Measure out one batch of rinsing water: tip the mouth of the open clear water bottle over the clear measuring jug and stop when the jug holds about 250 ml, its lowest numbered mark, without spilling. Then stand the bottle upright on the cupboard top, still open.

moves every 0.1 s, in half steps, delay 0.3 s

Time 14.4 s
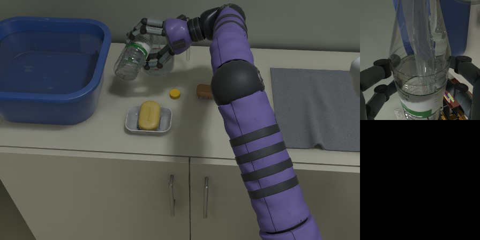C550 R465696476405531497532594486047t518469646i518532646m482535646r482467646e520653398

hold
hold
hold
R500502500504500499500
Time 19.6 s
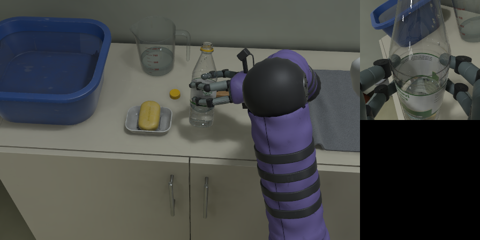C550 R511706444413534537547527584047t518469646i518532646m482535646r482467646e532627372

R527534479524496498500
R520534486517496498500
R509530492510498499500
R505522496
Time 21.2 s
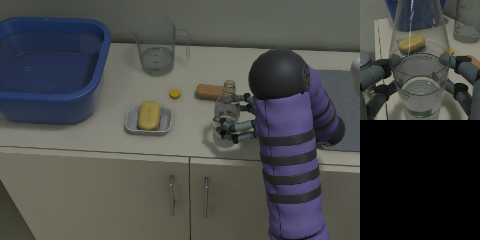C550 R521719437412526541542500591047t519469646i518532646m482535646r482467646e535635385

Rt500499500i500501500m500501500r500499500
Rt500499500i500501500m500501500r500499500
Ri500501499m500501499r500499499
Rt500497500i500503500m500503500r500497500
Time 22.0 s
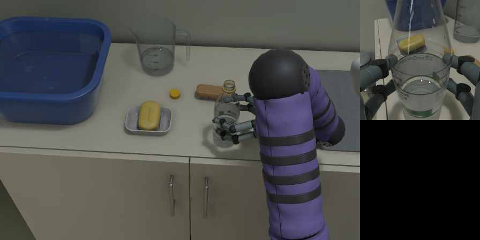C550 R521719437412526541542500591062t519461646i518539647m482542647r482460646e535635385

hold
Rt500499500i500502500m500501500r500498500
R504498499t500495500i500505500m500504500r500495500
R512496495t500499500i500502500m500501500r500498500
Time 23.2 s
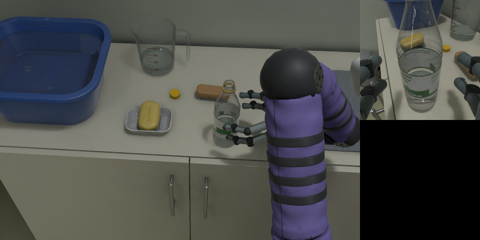C550 R532712431414531541543500590096t519444647i518556647m482556647r482444647e541629377

R543434479490500479500
R537444484492498481500t500496500
R525458489493498485500
R515470493495500491500
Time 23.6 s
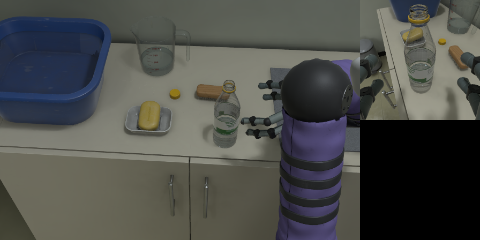C550 R542698427420547538543500590114t519434647i518565647m482565647r482435647e546618356

R507484496
R504496499500500497500
hold
R498500501500500500500
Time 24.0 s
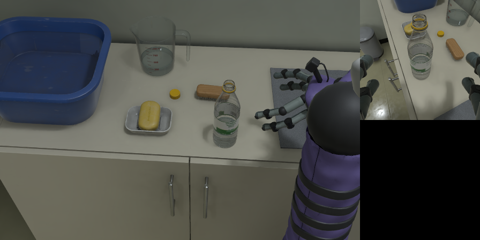C550 R546691425424554536542500591116t519434647i518566647m482566647r482434647e550616346

hold
hold
hold
hold
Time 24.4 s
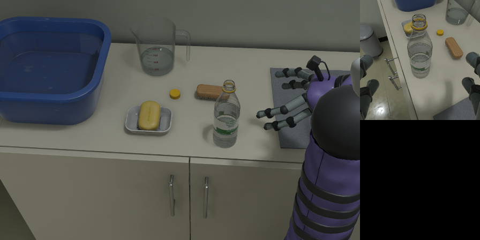C550 R547691425424555536543500590116t519434647i518566647m482566647r482434647e550616345

hold
hold
hold
hold
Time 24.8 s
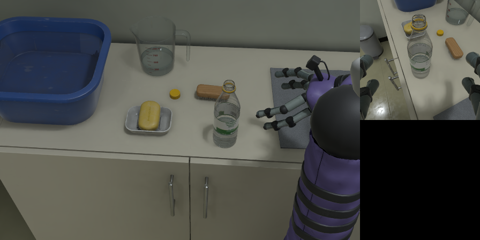C550 R547691425424555536543500591116t519434647i518566647m482566647r482434647e550616346

hold
hold
hold
hold
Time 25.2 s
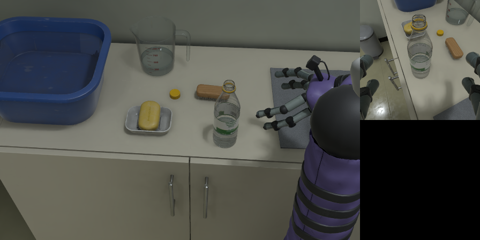C550 R547691425424555536543500591116t519434647i518566647m482566647r482434647e550616346

hold
hold
hold
hold
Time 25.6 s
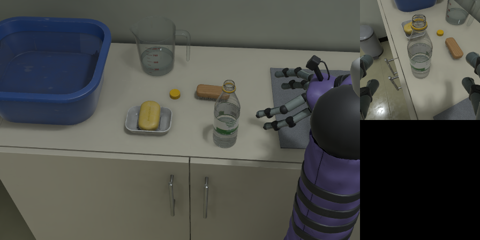C550 R547691425424555536543500591116t519434647i518566647m482566647r482434647e550616346

done
